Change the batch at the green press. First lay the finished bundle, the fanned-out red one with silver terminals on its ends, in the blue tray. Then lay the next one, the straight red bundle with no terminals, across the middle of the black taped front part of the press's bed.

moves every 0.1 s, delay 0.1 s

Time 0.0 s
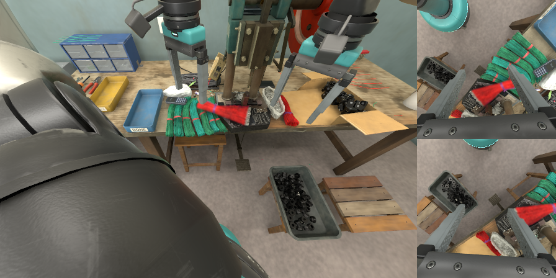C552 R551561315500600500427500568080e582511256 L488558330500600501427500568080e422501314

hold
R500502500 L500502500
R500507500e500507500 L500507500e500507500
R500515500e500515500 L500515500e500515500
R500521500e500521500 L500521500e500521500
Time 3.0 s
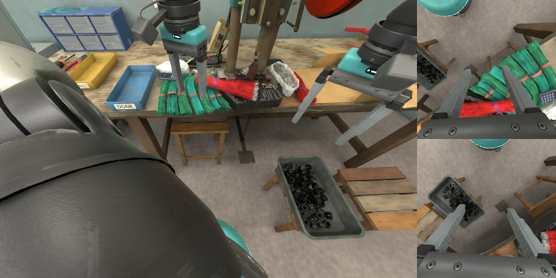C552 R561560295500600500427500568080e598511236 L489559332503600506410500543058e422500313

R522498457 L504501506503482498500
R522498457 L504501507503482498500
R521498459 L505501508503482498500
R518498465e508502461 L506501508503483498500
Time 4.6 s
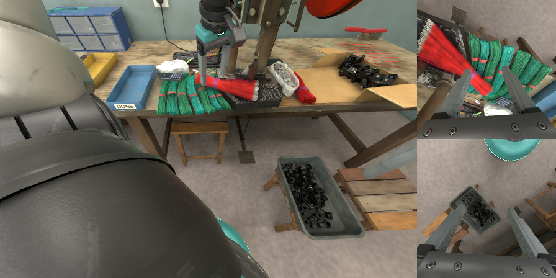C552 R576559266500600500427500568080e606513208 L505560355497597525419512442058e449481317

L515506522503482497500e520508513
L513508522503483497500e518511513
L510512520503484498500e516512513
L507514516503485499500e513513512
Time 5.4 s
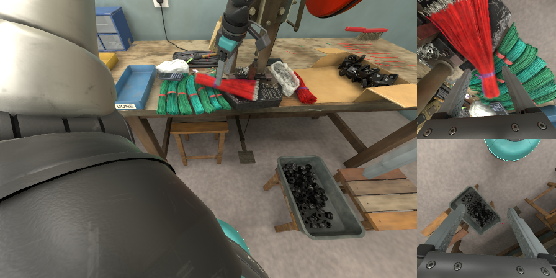C552 R576559266500600500427500568080e606513208 L513568369491595529449521416058e460489326

hold
hold
L498506505
L497512509
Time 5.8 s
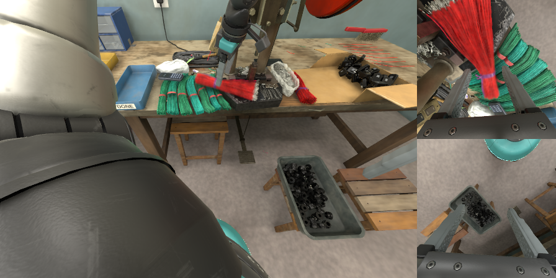C552 R576559266500600500427500568080e606513208 L513569369491595529450521416058e460490326

L496519510
L497521508
L498519506
L499513505
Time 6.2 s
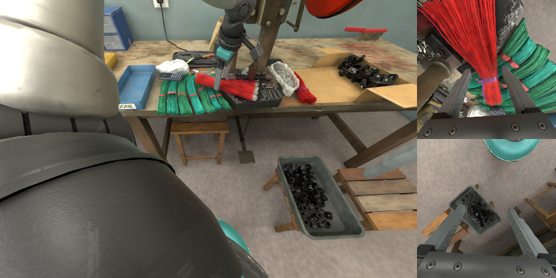C552 R576559266500600500427500568080e606513208 L511577373491595529450520416058e461493328

L499507502
hold
hold
L500501500501500500460
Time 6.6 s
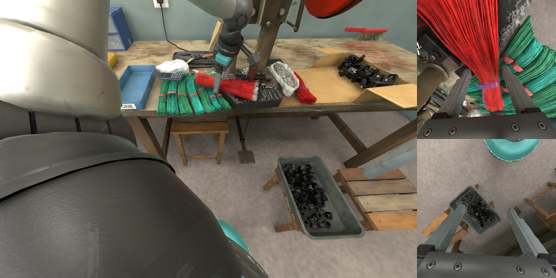C552 R576559266500600500427500568080e606513208 L511579374491595529450521416058e461494329

L500501500501500500460
L500501500500500500460
L501501501500500499460
L501501500500500500490
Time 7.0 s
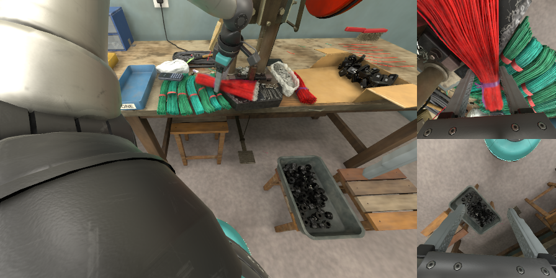C552 R576559266500600500427500568080e606513208 L511579374491595529450521416046e461494329

L500501500500500500490
L500499499500501500490
L500495498
L499487496500502499500
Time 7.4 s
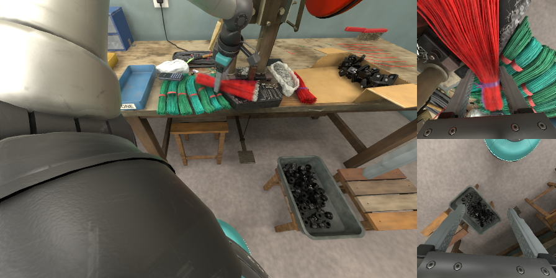C552 R576559266500600500427500568080e606513208 L511578373491595529449521416046e461494329

L497477494500504499500
L492471491499506500500
L487467489498509501500
L483469488498510501500
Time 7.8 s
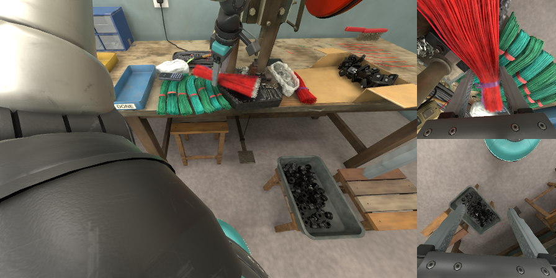C552 R576559266500600500427500568080e606513208 L507567370493596529441519421046e453490325

L482475490498509500500
L485483493497508500500
L489488495498506500500
L493493497499503500500
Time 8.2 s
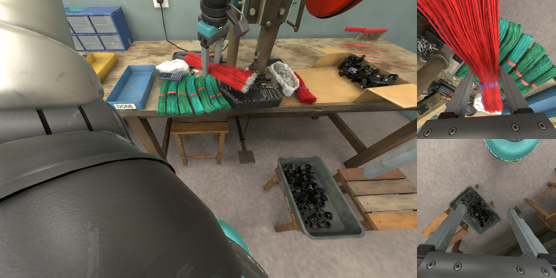C552 R576559266500600500427500568080e606513208 L501560367496596526432517428045e443490322

hold
hold
hold
hold
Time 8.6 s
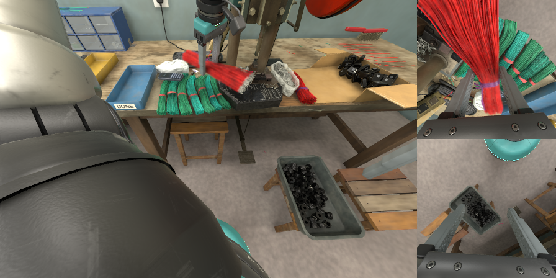C552 R576559266500600500427500568080e606513208 L500559366495596526432516429046e443490322

L496498501499502500500
L490498503499505501500
L480497505498509502500
L472497507497513503500
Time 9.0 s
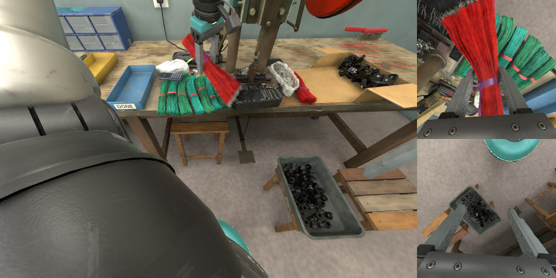C552 R576559266500600500427500568080e606513208 L495559368495597525426513434045e439493321

L465497510496515503500
L461498511495516503500
L459500511495517504500
L458501512495517504500
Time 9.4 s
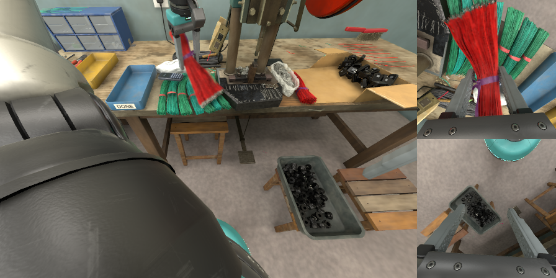C552 R576559266500600500427500568080e606513208 L479558372496598519412506452044e428502320

L455502513496517504500
L453503513496517504500
L451504513496517504500
L450505514496517505500e491528499
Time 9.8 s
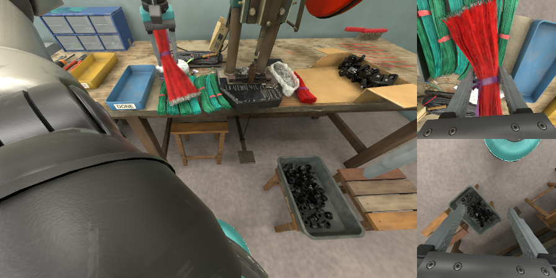C552 R576559266500600500427500568080e606513208 L459560378495599513403499476044e421513318

L450506515496516505500e495524500
L450507515496515505500
L450509514496515504500
L450511514497515504500
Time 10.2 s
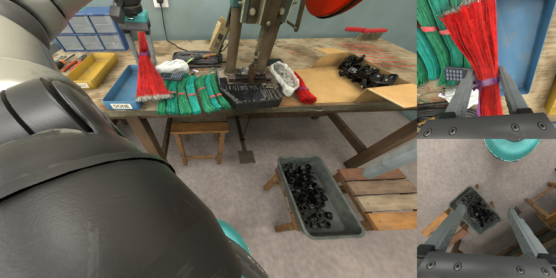C552 R576559266500600500427500568080e606513208 L438564384492599508400493499044e420522318

L454515513497512504500
L461516512498510504500
L473513509499506502500
L484510505500503501500
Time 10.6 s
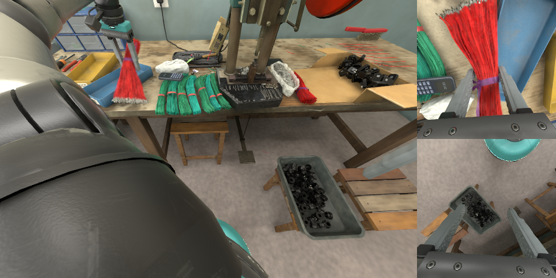C552 R576559266500600500427500568080e606513208 L422571388490599505402489514044e420520319

L493505503
L498501501500500501490
L500498500500500501500
hold
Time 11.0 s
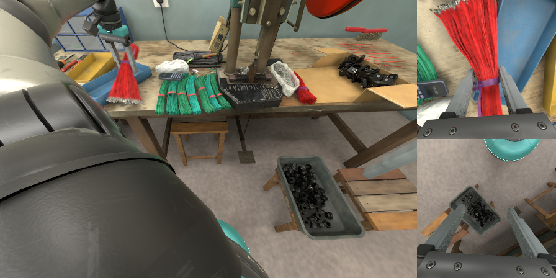C552 R576559266500600500427500568080e606513208 L420572389489599505402488515044e421520319

hold
hold
L504497499501501500500e497517499
L504492497504501500500
